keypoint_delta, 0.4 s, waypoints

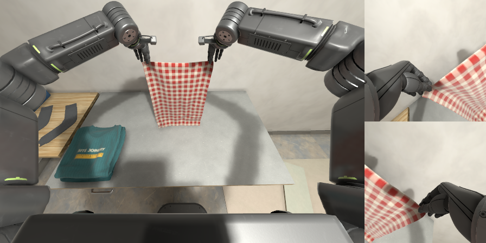R 124 255 539, 1 98 18, -1 -18 98, 0, tips 13 34 106, 18 44 106, 6 44 107, -10 38 102, -24 40 92. L -153 253 535, 0 98 18, 1 18 -98, 0, tips 12 -35 106, 18 -44 106, 4 -42 106, -11 -38 102, -23 -40 92. Base. Head 0 52. Camera 1530, 0 79 61, 100 0 0

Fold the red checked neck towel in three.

R499454521501498518501496517t504540478i498479489m498487493r500500500l500500500 L500454519500497520500494520t505461479i497523488m501512494r500500500 B500500500
